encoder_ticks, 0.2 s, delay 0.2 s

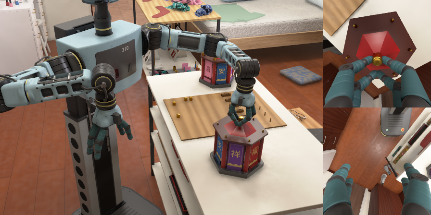R joints 121 72 -105 122 105 -97 -40, 386 -276 314, 0 0 -100, 0 100 0, 112, tips 19 -66 131, 19 66 131, -19 66 131, -19 -66 131. L joints 80 42 -76 82 -98 97 56, 541 228 216, -2 -1 -100, 96 29 -2, 14, tips 19 15 130, 19 -15 130, -19 -5 130, -19 4 130. Torso joints 733. Base. Camera 1118 -829 979, -58 63 -51, 74 68 -1
3425,2870,848,3442,3247,945,1592,112,19,-66,131,19,66,131,-19,66,131,-19,-66,131,2955,2524,1187,2985,939,3151,2683,14,19,15,130,19,-15,130,-19,-5,130,-19,4,130,733,0,0,2048

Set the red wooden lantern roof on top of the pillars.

3424,2868,848,3440,3247,945,1592,112,19,-66,131,19,66,131,-19,66,131,-19,-66,131,2951,2522,1185,2981,935,3147,2681,13,19,18,130,19,-17,131,-19,-7,130,-19,7,130,733,0,0,2048
